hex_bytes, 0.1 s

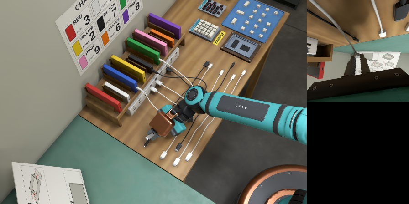R -76 1126 485, -77 52 -35, 51 19 -84, 15. Camera 1199, -6 87 49, 100 6 0

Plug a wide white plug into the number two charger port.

7EA7BC7D98D57E0836FFF
